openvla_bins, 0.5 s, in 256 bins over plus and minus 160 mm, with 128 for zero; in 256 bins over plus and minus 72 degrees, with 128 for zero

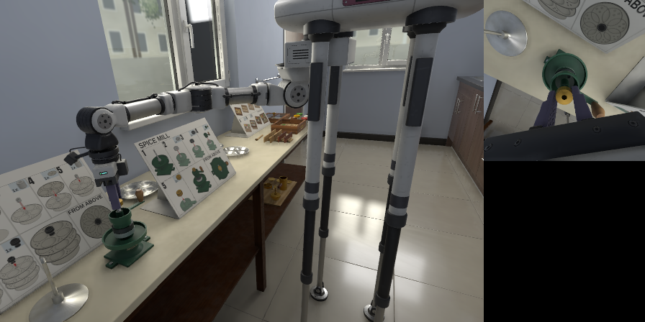R -339 110 728, 6 93 35, -28 -32 90, 27. Base. Camera 515, -6 -93 -36

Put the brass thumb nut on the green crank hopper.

128 137 132 128 128 128 0 128 128 128
